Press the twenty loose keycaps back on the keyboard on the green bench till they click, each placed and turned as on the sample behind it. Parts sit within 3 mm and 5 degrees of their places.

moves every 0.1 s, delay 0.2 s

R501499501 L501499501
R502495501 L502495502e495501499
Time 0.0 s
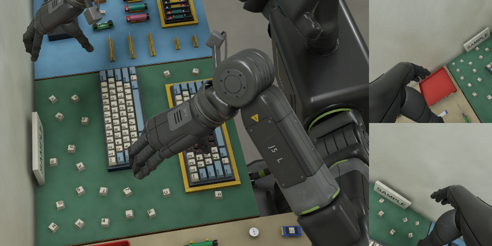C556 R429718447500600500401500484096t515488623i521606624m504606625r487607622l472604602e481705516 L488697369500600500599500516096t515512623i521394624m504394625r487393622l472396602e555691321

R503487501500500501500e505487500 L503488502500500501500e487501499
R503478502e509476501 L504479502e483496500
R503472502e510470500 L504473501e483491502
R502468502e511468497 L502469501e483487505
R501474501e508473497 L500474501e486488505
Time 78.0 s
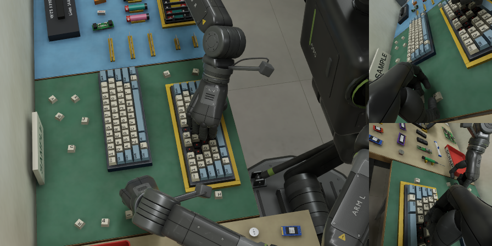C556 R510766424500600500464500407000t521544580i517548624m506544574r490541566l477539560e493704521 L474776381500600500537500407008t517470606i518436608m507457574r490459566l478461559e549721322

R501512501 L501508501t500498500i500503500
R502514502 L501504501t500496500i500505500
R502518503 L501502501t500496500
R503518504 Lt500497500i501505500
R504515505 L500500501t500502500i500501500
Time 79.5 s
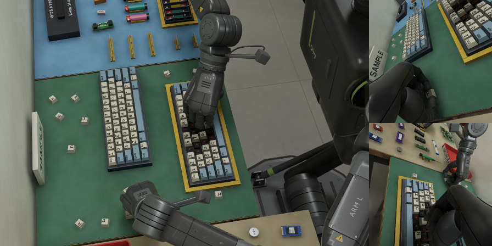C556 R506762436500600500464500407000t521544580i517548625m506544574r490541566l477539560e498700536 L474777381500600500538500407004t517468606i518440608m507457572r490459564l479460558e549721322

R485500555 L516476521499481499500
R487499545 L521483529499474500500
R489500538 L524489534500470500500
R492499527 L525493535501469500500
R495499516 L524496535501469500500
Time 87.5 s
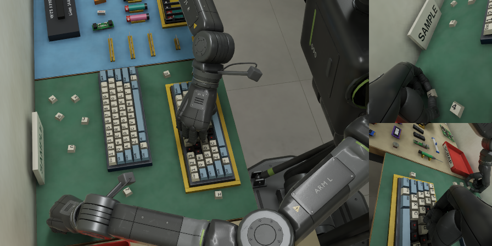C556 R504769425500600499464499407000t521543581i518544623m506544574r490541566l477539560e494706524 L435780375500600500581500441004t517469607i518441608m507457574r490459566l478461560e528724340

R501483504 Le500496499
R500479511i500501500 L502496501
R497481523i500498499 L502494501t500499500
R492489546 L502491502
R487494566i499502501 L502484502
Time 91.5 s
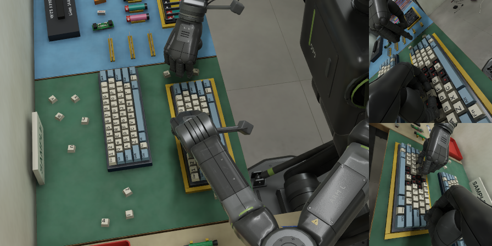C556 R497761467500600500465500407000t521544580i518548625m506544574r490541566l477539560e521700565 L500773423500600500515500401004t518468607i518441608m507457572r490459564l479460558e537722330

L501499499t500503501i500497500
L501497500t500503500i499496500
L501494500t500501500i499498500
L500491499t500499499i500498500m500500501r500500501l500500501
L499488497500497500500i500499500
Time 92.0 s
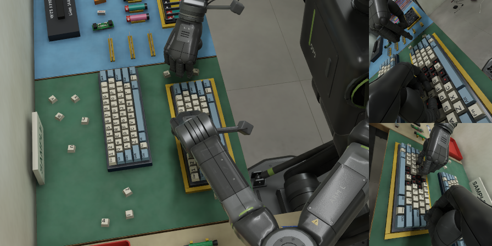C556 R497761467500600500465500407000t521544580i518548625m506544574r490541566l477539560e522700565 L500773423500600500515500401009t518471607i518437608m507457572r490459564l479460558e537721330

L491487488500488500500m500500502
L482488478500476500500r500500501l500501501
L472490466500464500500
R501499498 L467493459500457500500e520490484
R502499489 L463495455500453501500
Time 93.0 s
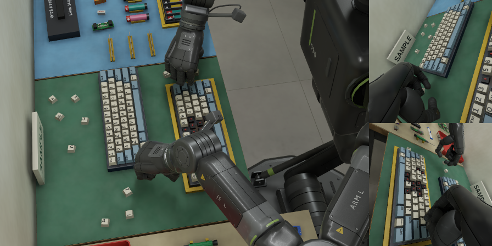C556 R498761454500600500465500406000t521544580i518548625m506544574r490541566l477539560e507699550 L476766395501600500593500463008t518470606i518436608m507457574r490459566l479461559e546717323

R507499440 L476510471499469500500e487504509
R505498462 L487512485499481501500
R503498484 L496509495499491501500
R502498496
hold
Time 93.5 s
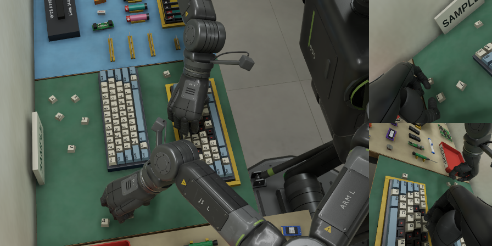C556 R500762423500600501465501406000t521544580i518548625m506544574r490541566l477539560e494699523 L462771380500600501598500518008t518470606i518436608m507457574r490459566l479461559e542719326

hold
L500499501
hold
hold
R500499502 L501498502
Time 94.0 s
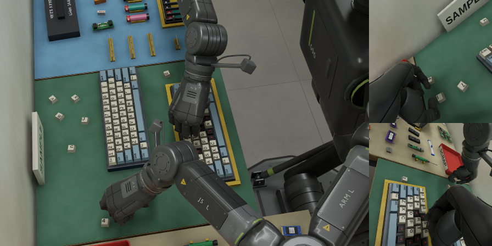C556 R500761423500600500464500407000t521544580i518548625m506544574r490541566l477539560e494699523 L462771380500600500598500519008t518470606i518436608m507457574r490459566l479461559e541719326

hold
L500498502
hold
hold
hold
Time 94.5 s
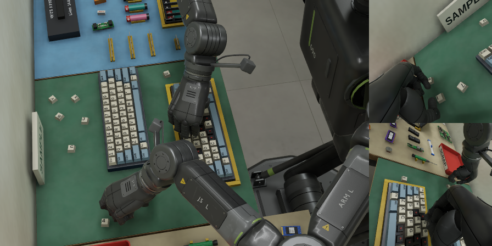C556 R500761423500600500465500406000t521544580i518548625m506544574r490541566l477539560e494699523 L462771380500600500598500519008t518470606i518436608m507457574r490459566l479461559e541719326

R501508502 L501506501
R501516502e499508499 L502514501
R501518501 L502518501
R501513501 L501517501
R501512501 L501513501
R501513501 L501509501t500497500i500503500
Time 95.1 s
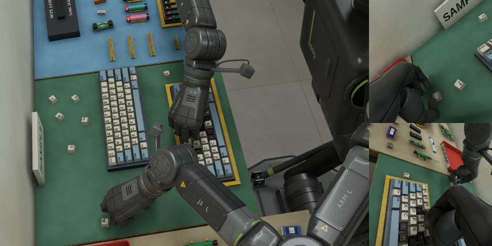C556 R500767424500600500465500406000t521544580i518548625m506544574r490541566l477539560e493703523 L462777380500600500598500518008t518470606i518436608m507457574r490459566l479461559e541722327

R501514501 L501504501t500495500i501505500
R502518503i499503501 L500502501
R502517504 Li501505500
R503516505 L500500500t500502499i500501499
R503508505 Lt500502499m500500499r500500499l500500499
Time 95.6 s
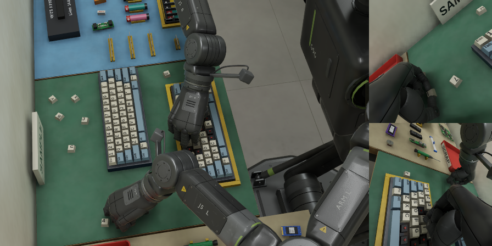C556 R499769422499600498465498406000t521544580i518542623m506544574r490541566l477539560e493705522 L463780380500600500598500519003t517467607i518440608m507457574r490459566l479461559e541724327

R503499505i498507502
R502491504i498507502 L500498501t500499500i500501500m500500498l500499499
R501483504i499507502 Lr500500499
R500479511i499504501e505483510 L501496501
R499482524i500502501e509484525 L502495501
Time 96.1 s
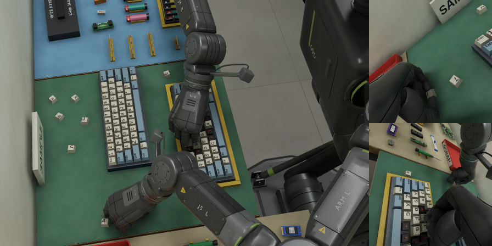C556 R500768424500600500465500407000t521544580i517547624m506544574r490541566l477539560e494702523 L462781380500600500598500519005t517468606i518440608m507457573r490459565l479461558e541724327

R496488547e518491549 L501490501
R493495567i500501500e531497569 L501485503i500502499e498493499
R492497579i500499500e545500580 L503476508
R492497581e555502575 L509470516
R493500580e563507570 L519474533
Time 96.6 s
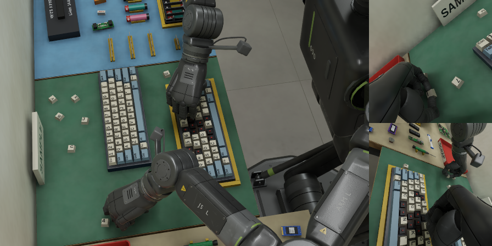C556 R498762445500600500464500407000t521544580i517548625m506544574r490541566l477539560e507698549 L463776380500600500598500519004t517468607i518440608m507457572r490459564l479460558e541720327

R492499575 L527480548500501499500
R494498557 L532487558
R496500538 L535496561
R499500517 L535499562500501500500e467505536
L534500561e466505541
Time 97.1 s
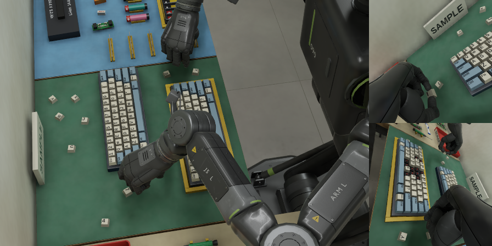C556 R495761480500600499464499407000t521544580i517548624m506544574r490541566l477539560e534703574 L475766401500600500598500518004t517468607i518440608m507457572r490459564l479460558e532720335

L534500560500501500500e466506548
L534501559e468508553
L531502554500501500500e472500551
L525504543e478487544
L515505525e486482527
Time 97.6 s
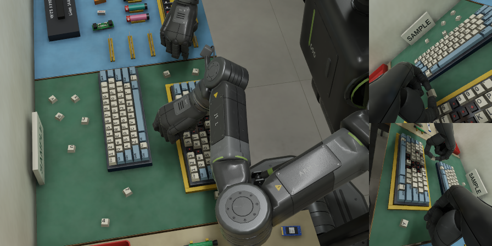C556 R495761482500600500465500406000t521544580i517548624m506544574r490541566l477539560e535703575 L492766432500600500599500516004t517468607i518440608m507457572r490459564l479460558e516722359

L507505509e494488512
Le499496502
L500501499
hold
hold
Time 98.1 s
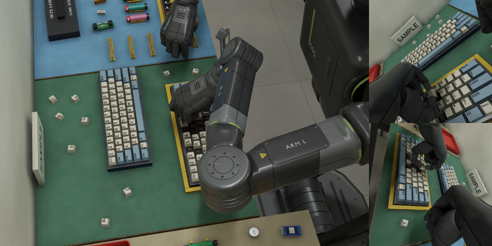C556 R495761482500600500465500406000t521544580i517548624m506544574r490541566l477539560e535703574 L498769441500600500599500516004t517468607i518440608m507457572r490459564l479460558e512717367

hold
hold
L501499498
R501499498 L502499497
R501499497
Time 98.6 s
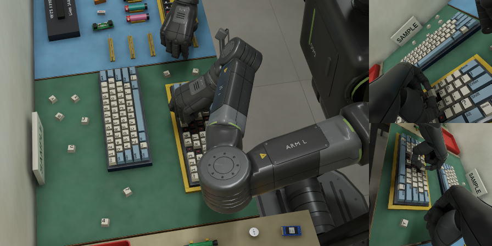C556 R495761483500600500464500407000t521544580i517548624m506544574r490541566l477539560e535703575 L498769441500600500599500516004t517468607i518440608m507457572r490459564l479460558e512717367

L501499498
hold
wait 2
L501504499500501500500
L501509499500502500500
L501511499500502500500
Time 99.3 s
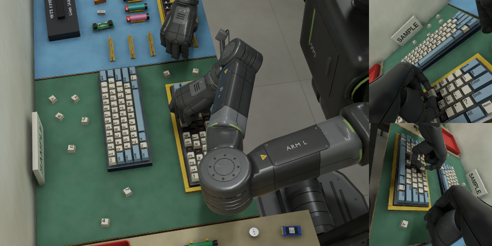C556 R495761482500600500465500406000t521544580i517548624m506544574r490541566l477539560e535703574 L498769441500600500599500516004t517468607i518440608m507457572r490459564l479460558e513718366

L501508500
L501504500
L501502500
L501501499i500501500
Lt500501500i500499500
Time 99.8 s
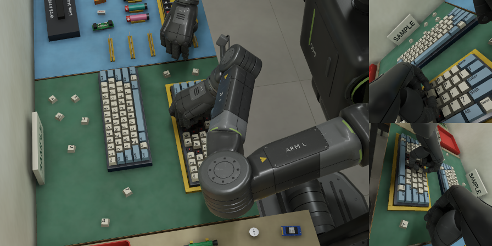C556 R495761482500600500465500406000t521544580i517548624m506544574r490541566l477539560e535703574 L498773441500600500599500514004t517468607i518440608m507457572r490459564l479460558e513720366

Lt500502500i500498500
L501499499t500503501i500497500
L501497499t500503500i500497500
L500494499t500501500
L499491499m500500501
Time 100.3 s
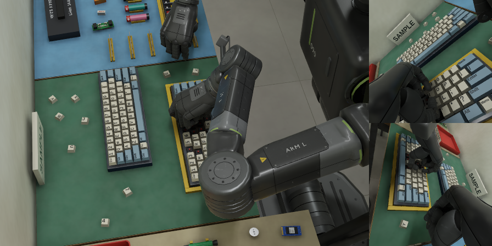C556 R495761482500600500465500407000t521544580i517548624m506544574r490541566l477539560e535703574 L498773441500600500599500514007t517470607i518438608m507457572r490459564l479460558e513720366

L496488498t500499500r500500501l500500501
L480487494500501500500t500499500m500500502e501487491
L461487489500503500500e504486484
L444490484501504500500r500500501e506487482
R500498498 L435493482501504500500e505491487
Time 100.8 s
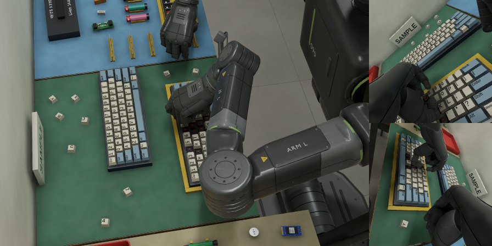C556 R495761482500600500465500407000t521544580i517548624m506544574r490541566l477539560e535703574 L492769440500600500599500513008t517470607i518437608m507457573r490459565l478460559e514715362

R501499490 L430496480500504500500e502494494
R502499478 L429497480500504501500e500497500
R505499456 L429499480500504501500e497500506
R506498437 L430499481501504501500e495501512
R507499426 L431502481501504501500e492504520
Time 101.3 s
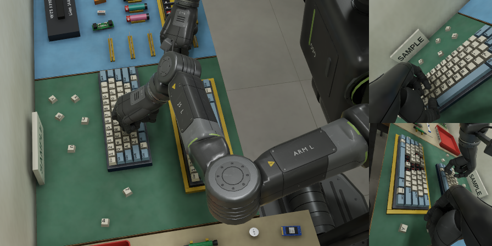C556 R495761476500600500464500407000t521544580i517548624m506544574r490541566l477539560e526701569 L458766431501600500600499506008t518470607i518437608m507457574r490459566l478460559e514712360

R506499428 L435504482500504501500e491505527
R506500445 L453510487e492508526
R505499466 L472512493500502501500
R504498485 L489509498
hold
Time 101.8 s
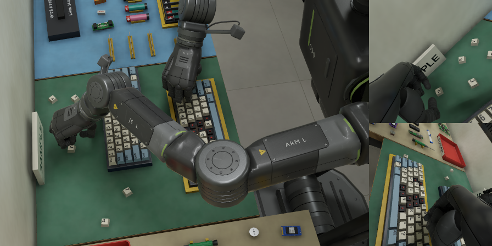C556 R496762444500600501465501406000t521544580i517548624m506544574r490541566l477539560e503697543 L428769423501600500600499500008t518470607i518437608m507457574r490459566l478460559e511715371

hold
R500499500 L501500500
hold
R500504500 L501503500
R501512500 L501510500
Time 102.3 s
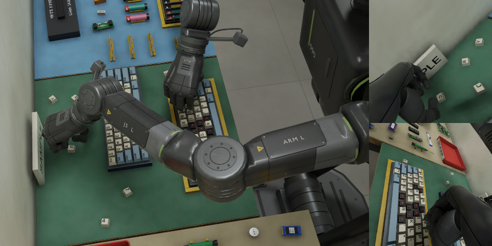C556 R497761442500600500465500406000t521544580i517548624m506544574r490541566l477539560e502697542 L426771423501600500600499499008t518470607i518437608m507457574r490459566l478460559e511716372

R501517500 L501516501
R501515499 L501518501
R501513499 L501515500
R502513500 L501511499
R502513500 L501506499t500495500i500505500
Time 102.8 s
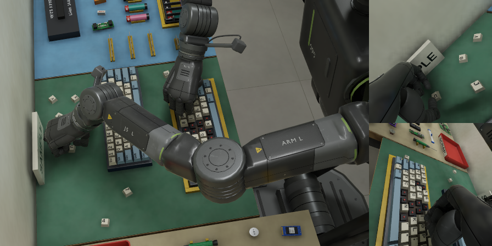C556 R497768442500600500465500407000t521544580i517548624m506544574r490541566l477539560e501702542 L426778424501600500600499499008t518470607i518437608m507457574r490459566l478460559e511720373

R502516501 L501503500
R502518502 L501501500i500505500
Ri499506502 Lt500501499i500501499
R504512505i499508503 Lm499499499r500500499
R504503505i498509503 Ll501500499
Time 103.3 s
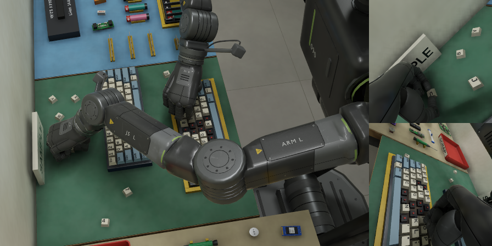C556 R496770441499600498465498406000t521544580i518542622m506544574r490541566l477539560e501704541 L426780424500600500600500499004t517467607i518440609m507457574r490459566l478460559e511721373

R504495504i498510503e501492501
R502486502e501487499 Lm500500499r500500499
R501480503 L501496499l500500499e500497499
R502480509i500502501
R500484524 L501491500
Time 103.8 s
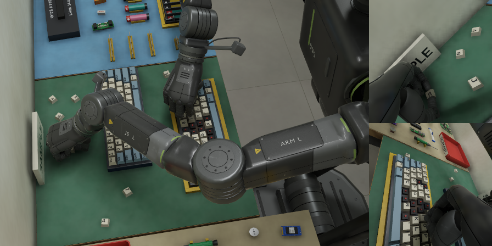C556 R497766442500600500464500407000t521544580i517548624m506544574r490541566l477539560e502700542 L425781424501600500600499499005t517469606i518440607m506456573r490460565l479460558e511721373

R498491544i500499500 L502489501
R497496559i500499500 L504480501500503501500
R498498563 L508473501500508501500
R499499552 L518471503500520500500
R500499534 L531475505500536499500e511491467
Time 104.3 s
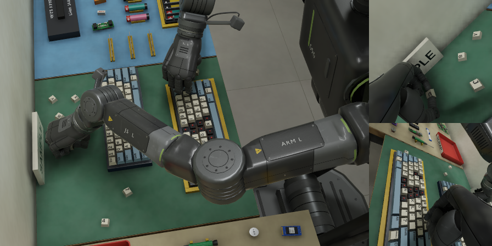C556 R496761462500600500464499407000t521544580i517548625m506544574r490541566l477539560e519700563 L426775424500600500600500496005t517469606i518440607m506456572r491460564l479460558e511718370

R500499516 L541484506500547499500e515496463
R500499505 L545493506501552500500
L546499508501553500500
R500499500 L546499509501554500500
L547499510500555499500
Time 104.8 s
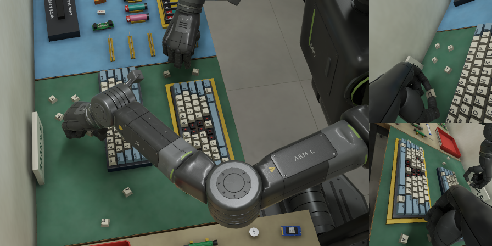C556 R496761474500600500465500406000t521544580i517548625m506544574r490541566l477539560e528702570 L444767427500600499575500433005t517469606i518440607m506456572r491460564l479460558e517717355

L547499510500555499500
L547500510501554499500e496508511
L547500510501554499500e493505515
L547499509500554499500e491503519
L547500509500554499500e490503523
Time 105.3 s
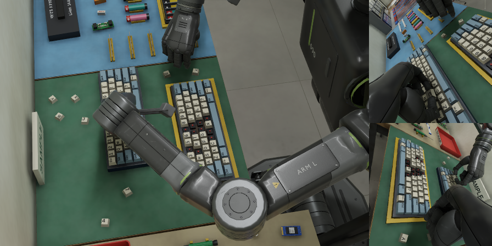C556 R496761475500600500465500407000t521544580i517548625m506544574r490541566l477539560e528702570 L466766431499600500491500400005t517469606i518440607m506456572r491460564l479460558e517722356

L546499509500554499500e490501525
L547500510500555499500e490500526
L545501509500551499500e490500526
L539503507499545499500e492495522
L528506504499532499500e494491516
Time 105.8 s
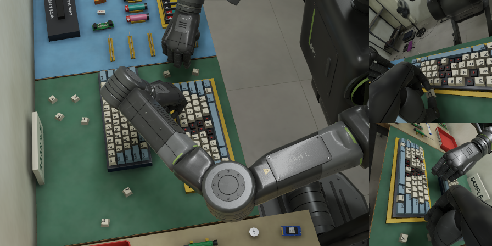C556 R496761475500600500465500407000t521544580i517548625m506544574r490541566l477539560e528702570 L489766436499600501414500449005t517469606i518440607m506456572r491460564l479460558e513723367

L515507502500517499500e496494509
L506505500
L502502500500501500500
hold
hold
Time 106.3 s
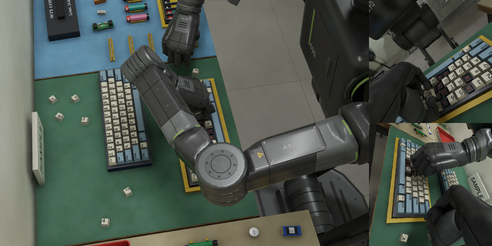C556 R496761475500600500464500407000t521544580i517548625m506544574r490541566l477539560e528702570 L499769437500600500401500484005t517469606i518440607m506456572r491460564l479460558e511721371

hold
L501505499
L501510498
L502510498
L501507499
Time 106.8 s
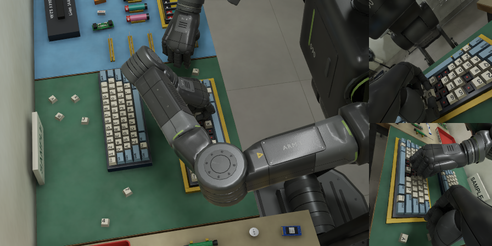C556 R496761475500600500465500407000t521544580i517548625m506544574r490541566l477539560e528702570 L499771437500600500401500485005t517469606i518440607m506456572r491460564l479460558e512722372

L501504499
L501502499
L501501499
Lt500501500i500499500
Lt500502500i500498500
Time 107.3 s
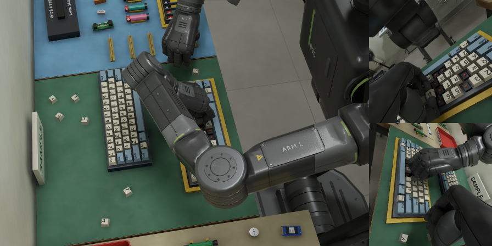C556 R496761475500600500465500406000t521544580i517548625m506544574r490541566l477539560e528702570 L499774437500600500401500484005t517469606i518440607m506456572r491460564l479460558e512724371

L501499500t500503501i500497500
L501496500t500504501
L501494499t500501501i500499500
L501491498500499500500m500500501
R501499499 L498488495t500498500i499499500r500500501l500500501
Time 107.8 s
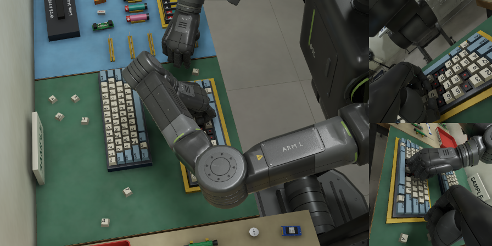C556 R496761475500600500465500407000t521544580i517548625m506544574r490541566l477539560e528702570 L499773437500600500401500484010t517472607i518437608m506456572r491460564l479460558e512723372

L488486484500496500500m500500502
R501499498 L476487471500492500500
R501499491 L464490457500488500500r500500501l500500501e505489481
R502499480 L458493449500486500500e505489482
R504499459e464489469 L455496445500485500500e504491487
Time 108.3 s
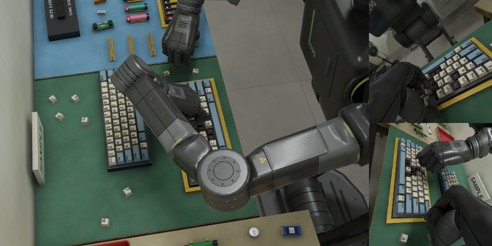C556 R496761474500600500465500407000t521544580i517548625m506544574r490541566l477539560e527701569 L490767427500600500403500474008t517470607i518436608m506456574r491460565l479460559e513720366

R505500441e450488451 L454498445500485500500e501494495
R506499431e446490438 L455501447500485501500e497495504
R507499432e454495436 L459505451499486501500e494495513
R506498448 L470509464499490501500
R504499468 L482511479499494501500
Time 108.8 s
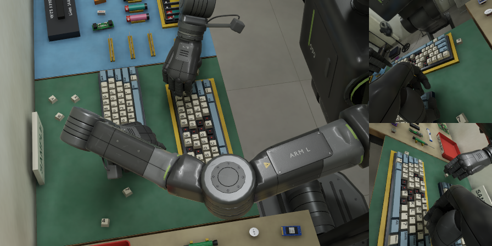C556 R497762446500600501465501406000t521544580i517548625m506544574r490541566l477539560e504697546 L466768401501600501414501450008t517470607i518436608m506456574r491460566l479460559e513716365

R502499488 L493508492
R502499497
hold
hold
hold
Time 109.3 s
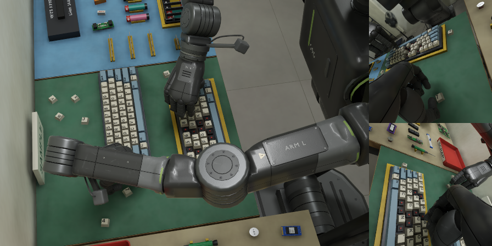C556 R498761438500600500465500407000t521544580i517548625m506544574r490541566l477539560e499697537 L461771395500600500416500445008t517470607i518436608m506456574r491460566l479460559e512717369

hold
hold
R501499501 L501499502
hold
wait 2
R501508500 L502506499
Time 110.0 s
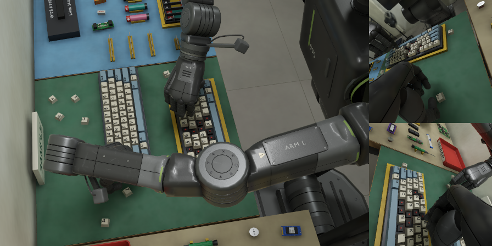C556 R497761438500600500465500406000t521544580i517548625m506544574r490541566l477539560e500697537 L461771395500600500416500445008t517470607i518436608m506456574r491460566l479460559e511717370

R501516500 L502514499
R501518500 L502518500
R501514500 L501517500500501500500
R501512500 L501513500
R502513500 L502509500t500497500i500503500
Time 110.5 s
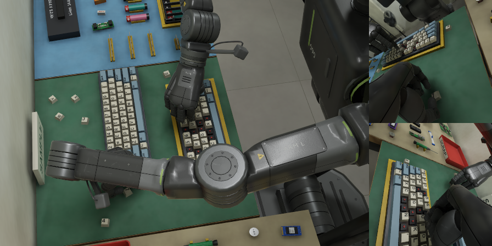C556 R497768438500600500464500407000t521544580i517548625m506544574r490541566l477539560e499701537 L461778395500600500416500446008t517470607i518436608m506456574r491460566l479460559e511720371

R502514501i499500500 L502504500t500495500i501505500
R502517502i500501500 L501502500
R503518503i499503501 Li501505500
R503516504i499505502 L500500500t500502499i500501499
R504508505i499508503e499498499 Lm500500499r500500499l500500499
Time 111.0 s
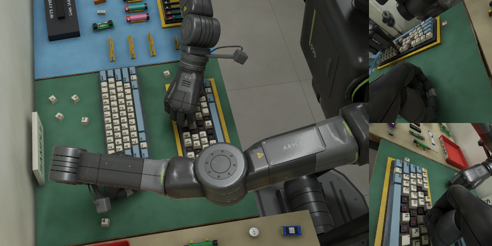C556 R497770436499600498465498406000t521544580i518542622m506544574r490541566l477539560e499704537 L461781395500600500416500446004t517467607i518439608m506456574r491460566l479460559e511722373

R504499506i498509503
R503491504 Lt501499500i500501500m500500498
R502483503i499506502 L501496500t500499500r499500499
R501479508i499503501 L502496500
R501481519i500501500 L502495500
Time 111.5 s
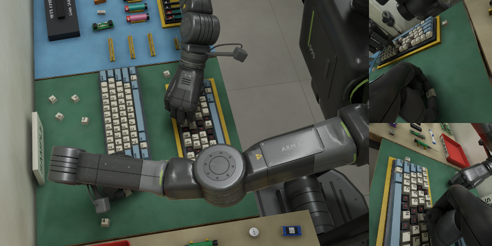C556 R497767438500600500464500407000t521544580i517547624m506544574r490541566l477539560e499700537 L461781395500600500416500446005t518468606i518440608m506456572r490460565l478460558e511722372

R499488540 L502490500r500500499l501500499
R496494559e539499557 L502484501500499500500
R496498569i500499500e551503564 L503476503500495500500
R497498567 L506472506500489500500
R498499549 L511475511500475500500e515493460
